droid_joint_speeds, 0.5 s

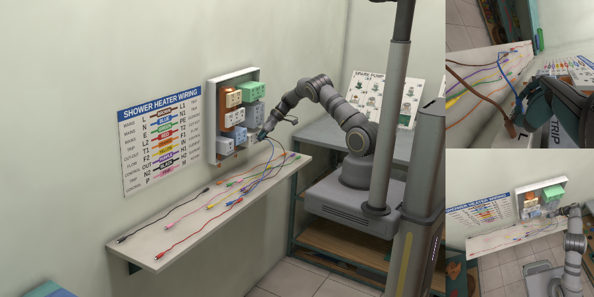R joints 13 55 -27 69 -110 -80 15, 573 -132 145, 50 6 -87, -12 99 0, 1, tips 12 29 90, 16 47 92, 5 38 52. Torso joints 590. Base. Camera -471 1410 835, 59 -72 -37, -77 -63 1

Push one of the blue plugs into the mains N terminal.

[0.03, 0.10, 0.01, -0.20, -0.04, -0.11, 0.01, 0.99, 0.000, 0.000, 0.000, 0.000, 0.000, 0.000, 0.000, 0.000, 0.000, 0.000, 0.000, 0.000, 0.000]
